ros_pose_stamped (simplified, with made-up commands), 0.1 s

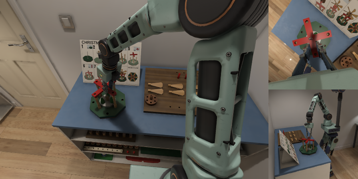R 451 324 173, 15 22 -97, 83 -56 0, 25. Base. Head 5 48. Camera -2 141 680, 67 6 -74, 9 -100 0
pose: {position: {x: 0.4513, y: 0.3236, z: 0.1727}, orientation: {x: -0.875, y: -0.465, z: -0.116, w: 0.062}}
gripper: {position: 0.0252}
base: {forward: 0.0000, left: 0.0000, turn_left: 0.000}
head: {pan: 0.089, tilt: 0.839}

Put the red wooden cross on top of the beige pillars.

pose: {position: {x: 0.4503, y: 0.3235, z: 0.1587}, orientation: {x: -0.876, y: -0.465, z: -0.115, w: 0.062}}
gripper: {position: 0.0000}
base: {forward: -0.0001, left: 0.0001, turn_left: 0.000}
head: {pan: 0.089, tilt: 0.837}
